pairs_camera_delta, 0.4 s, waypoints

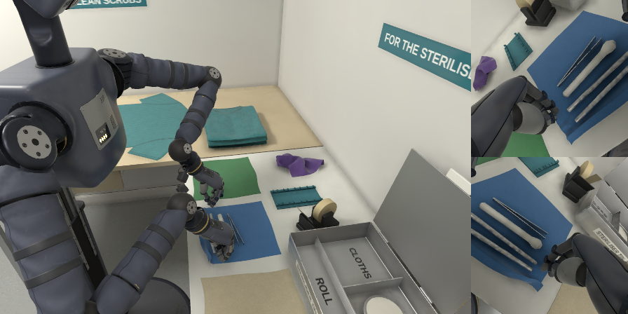R -54 268 896, -9 84 53, 95 -9 31, 0, tips 14 62 118, 23 51 122, 3 50 124, -12 51 122, -28 53 109. L -85 155 1066, -10 83 56, -99 -7 -8, 0, tips 14 -44 123, 22 -52 126, 3 -49 125, -12 -51 121, -27 -53 109. Base. Camera 1611, -1 -83 -56

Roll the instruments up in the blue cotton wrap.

R: position x=-3 y=+0 z=+0 rotation rx=+0.4 ry=+0.4 rz=-0.7 grip=+7 thumb thumb_x=-2 thumb_y=-26 thumb_z=+7 index index_x=+3 index_y=+12 index_z=+2 middle middle_x=-1 middle_y=+10 middle_z=+1 ring ring_x=+0 ring_y=+9 ring_z=+0 little little_x=-1 little_y=+8 little_z=+0 | L: position x=-4 y=+0 z=-1 rotation rx=-0.1 ry=+0.4 rz=-0.6 grip=+10 thumb thumb_x=+0 thumb_y=+14 thumb_z=+1 index index_x=+1 index_y=-11 index_z=+1 middle middle_x=-1 middle_y=-14 middle_z=+2 ring ring_x=+0 ring_y=-11 ring_z=+0 little little_x=-1 little_y=-11 little_z=+1 | base forward=+0 left=+0 turn_left=+0.0
